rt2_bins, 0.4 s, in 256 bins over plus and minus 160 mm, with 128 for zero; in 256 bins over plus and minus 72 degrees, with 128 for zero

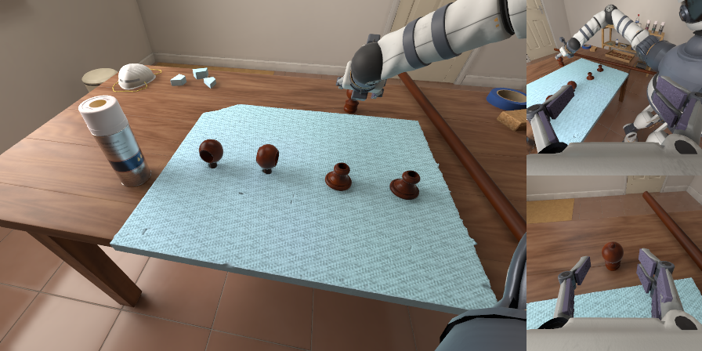R 497 -615 99, 49 -67 -56, -80 -59 1, 77. L 320 66 315, -34 -91 -25, -94 33 9, 120. Camera 123 -46 404, 58 -40 -71, -57 -82 0

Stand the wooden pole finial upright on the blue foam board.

0 145 111 109 128 128 127 118 128 128 128 128 128 128 0
